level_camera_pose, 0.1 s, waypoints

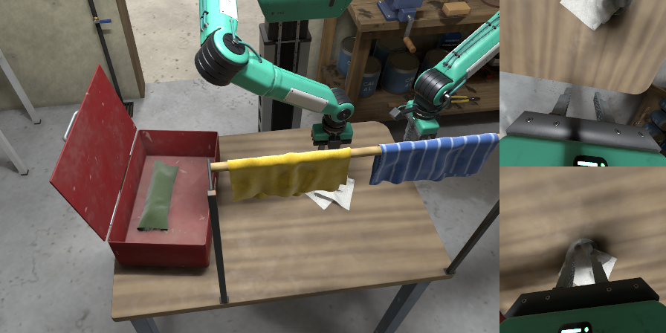R 236 1011 886, 0 100 0, 100 0 7, 32. L 464 926 857, 1 100 -1, -14 1 99, 45. Base. Camera 1091, 0 77 64, 100 0 0
R559753471500600500600500507032 L616732464501600499486501599045 B500500500

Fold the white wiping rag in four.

R558751470500600500600500499032 L616732464501600498486502599045
